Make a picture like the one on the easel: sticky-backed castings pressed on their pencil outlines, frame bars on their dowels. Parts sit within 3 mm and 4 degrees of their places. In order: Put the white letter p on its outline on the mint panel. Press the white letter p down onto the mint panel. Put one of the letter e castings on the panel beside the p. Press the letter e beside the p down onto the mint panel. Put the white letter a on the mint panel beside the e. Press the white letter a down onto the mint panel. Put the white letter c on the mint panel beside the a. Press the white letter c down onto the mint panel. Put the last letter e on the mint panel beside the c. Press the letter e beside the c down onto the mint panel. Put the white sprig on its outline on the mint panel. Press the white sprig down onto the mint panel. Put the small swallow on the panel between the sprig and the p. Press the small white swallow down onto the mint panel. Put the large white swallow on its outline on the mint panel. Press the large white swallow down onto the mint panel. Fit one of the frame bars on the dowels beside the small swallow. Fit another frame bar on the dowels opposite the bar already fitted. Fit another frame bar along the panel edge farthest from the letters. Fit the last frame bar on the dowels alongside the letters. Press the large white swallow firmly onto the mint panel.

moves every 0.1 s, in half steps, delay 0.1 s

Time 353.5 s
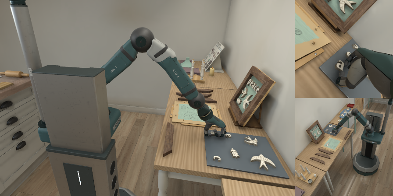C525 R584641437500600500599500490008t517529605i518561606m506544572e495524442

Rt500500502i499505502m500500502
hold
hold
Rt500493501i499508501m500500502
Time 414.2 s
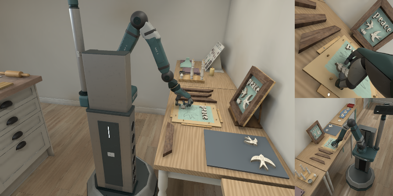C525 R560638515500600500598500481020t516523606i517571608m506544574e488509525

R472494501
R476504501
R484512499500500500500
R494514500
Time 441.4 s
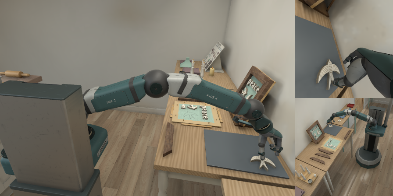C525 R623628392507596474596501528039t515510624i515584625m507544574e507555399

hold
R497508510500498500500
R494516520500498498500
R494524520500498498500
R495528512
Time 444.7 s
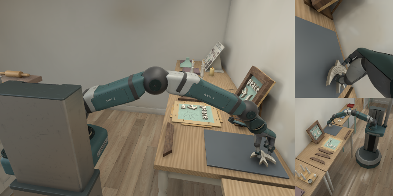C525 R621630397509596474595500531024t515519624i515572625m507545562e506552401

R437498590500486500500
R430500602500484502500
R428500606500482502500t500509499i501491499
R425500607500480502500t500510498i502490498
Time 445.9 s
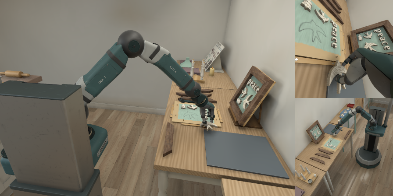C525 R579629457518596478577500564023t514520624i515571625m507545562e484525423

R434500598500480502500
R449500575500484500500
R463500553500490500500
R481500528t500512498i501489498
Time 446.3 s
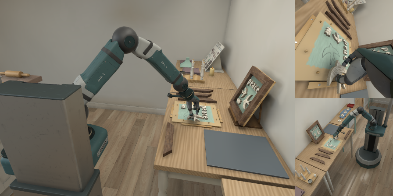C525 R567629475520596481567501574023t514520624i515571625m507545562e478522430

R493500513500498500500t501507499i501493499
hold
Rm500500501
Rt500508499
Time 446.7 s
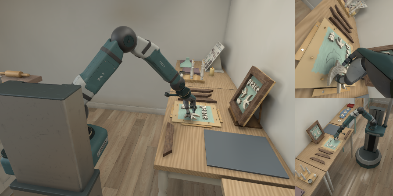C525 R564630479521596481565501576024t515519624i516571625m507545562e477522431

hold
B504500500
B513500500
B523500500
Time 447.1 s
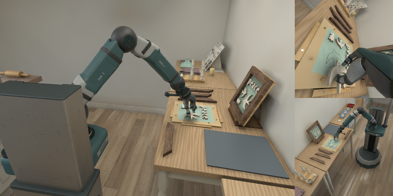C525 R564629480521596482565500576024t514519625i516571625m507545563e477522432

B524500500
R500500500 B514500500
hold
hold
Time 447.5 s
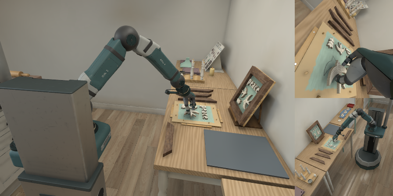C525 R566630487521596481565501576024t514519625i516571625m507545563e479522439

hold
hold
hold
hold
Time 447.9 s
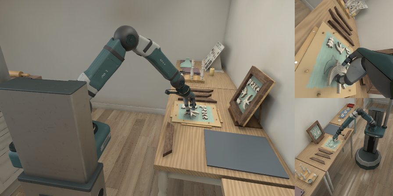C525 R566630487521596481565501576024t514519625i516571625m507545563e479522439

R501506514502500500500
R503514526502498500500
R503516528
R502514524502498500500
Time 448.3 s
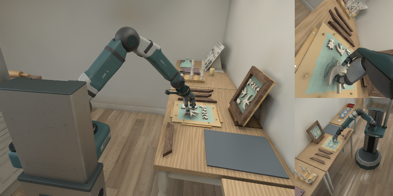C525 R566632491521596482564500577024t514519625i516571625m507545563e480524441

R500508516
hold
hold
hold
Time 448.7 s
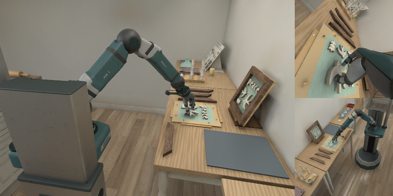C525 R566633493521596483564500577024t514519625i516571625m507545563e481525442

hold
R502506504500500498500
R503510508
R503512506
R502510502500500500500
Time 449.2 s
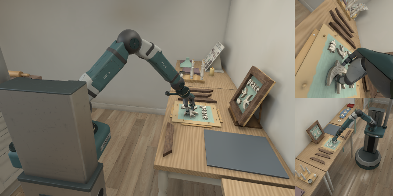C525 R567634494522596484564499577024t514519625i516571625m507545563e481526443

R500508500
R500506500t500506499i500494499
R500504500t500502500i500498500
R500504500t500499500i500501500
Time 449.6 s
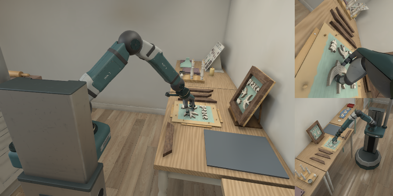C525 R567635494522596484564499577024t514519624i515572625m507545563e482527443

Rt500497500i500503500
Rt500495500i500505500
Rt501495500i500507500m500499505
Rt502495500m500498507
Ri500505500m500498508
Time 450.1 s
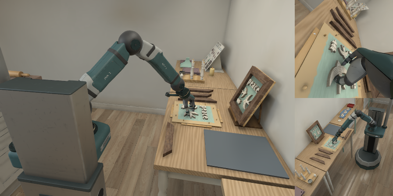C525 R567636494522596484564499577029t513516624i515577625m507544566e482527443

Rt503496500m500500506
Ri499500500
R498498500i500498500m500501502
R498490500t502502500
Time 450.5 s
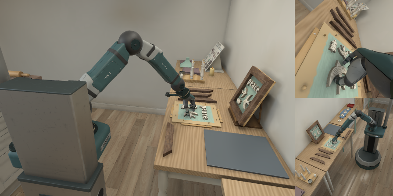C525 R567636494522596484564499577032t514514624i515580625m507544573e482527443

R496482498t501508500i501494500m500500499
R495478493t500502500i500499500m500500501
R480486474500502500500i500501500
R466494455500504500500t500497500
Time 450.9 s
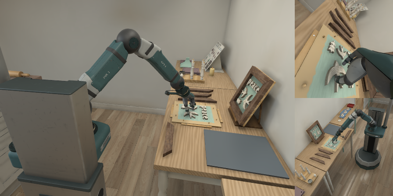C525 R565632492522596483564499577028t515517624i515577625m507544574e480524442

R466502457500504500500
R481508472
R493512489
R498512496
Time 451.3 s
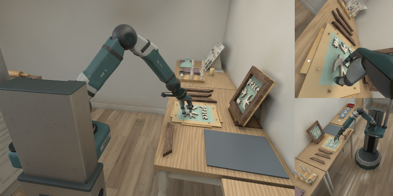C525 R560633486522596483566498575031t515515624i515579625m507544574e477521439

R498512498
Ri500499500
hold
Ri501499500
hold
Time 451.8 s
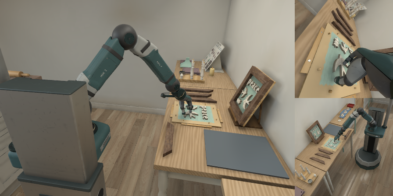C525 R560633486522596484566497575031t515515624i514579625m507544574e477521439

R500494498
R500476498
R502462498
R500460498
R500472500
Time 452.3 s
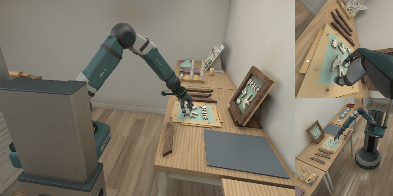C525 R560629485522596483566499575031t515515624i515578625m507544574e475519438

R502486500
hold
hold
hold
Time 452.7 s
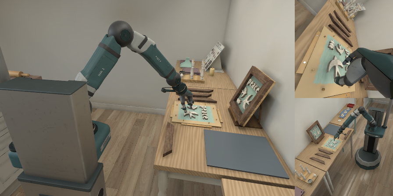C525 R560626485521596483566499575031t515515624i515578625m507544574e474518437

Ri500501500
Rt500495501i501507501m499500507
Rt500487501i504513501m498505526
Rt500479500i505522500m499538547
Rt501482500i506520499m497560542
Rt501487498i505511498m500554523
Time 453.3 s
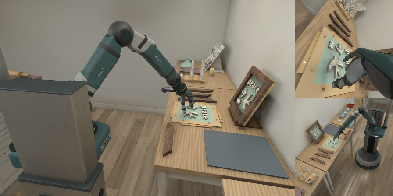C525 R560626485521596483566499575064t515499625i519597626m502560613e474518437

Rt500492498i504505498m503530504
Ri502503499m503512499
hold
R502500504t500509501i500497500m501494500
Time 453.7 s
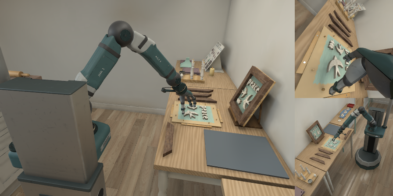C525 R560626485521596483566499575096t515489623i524603625m506606625e474518437

R508500523500496498500t500516501i500490500m501488500
R519500548498490496500t500515501m500488500
R533500579495482493500t500512500i500494499m500488500
R540502602493476493500t500505500i500493499m500488500
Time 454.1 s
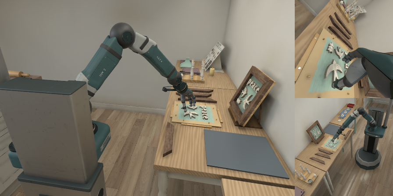C525 R564625494525595483560499580072t515505624i523592626m506592625e477522441

R545502617493474491500t500506500i500490500m500494500
R546502623493474489500t500506500i500499500m500499500
R546500623495476489500t500503500i500498500m500497500
R546500623495476489500t500502500i500499500m500497500
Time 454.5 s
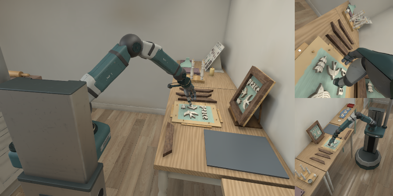C525 R574626518533593483545500589060t515511624i523587626m506586625e484535453

R545500619495478487500t500507500i500494500m500494500
R542502610495478487500t500501500i500501500m500499500
R532502587497484492500t500506500i500498500m500496500
R523500558499490494500t500496500m500501500
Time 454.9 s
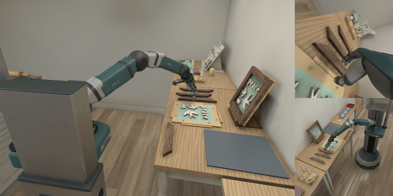C525 R582626538541590484533501594053t515515625i523584626m506582625e489550461

R511498531
hold
R500500502
hold
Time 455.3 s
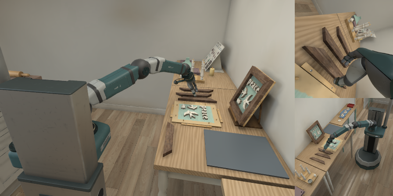C525 R584626544543589485530501595056t515511625i523582626m506582625e491561465

B501500500
B510500500
B525500500
B539500500
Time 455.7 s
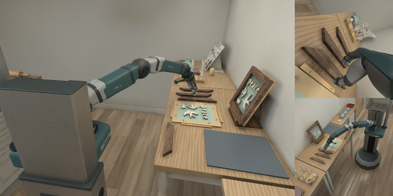C525 R585625547543589486530500595056t515511625i523582626m506582625e492561469

B545500500
B541500500
B528500500
hold
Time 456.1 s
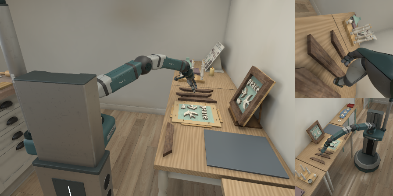C525 R588626563543589485530501595056t515511625i523582626m506582625e494561483

hold
hold
hold
hold
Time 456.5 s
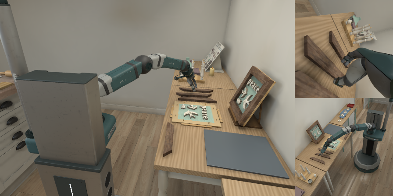C525 R588625563543589486530501595056t515511625i523582626m506582625e494561485

hold
hold
hold
R502516502
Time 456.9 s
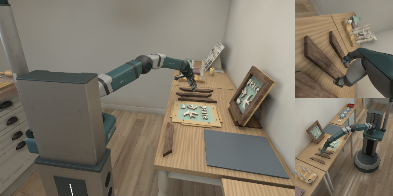C525 R588626564543589486530501595056t515511625i523582626m506582625e494561485

R502532504502502500500
R502544504
R500542502
R500538500
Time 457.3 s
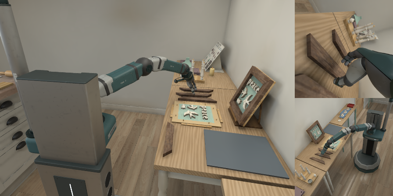C525 R588632564543589486531500595056t515511625i523582626m506582625e495564486

R500532500
R500522500
hold
Ri501501500
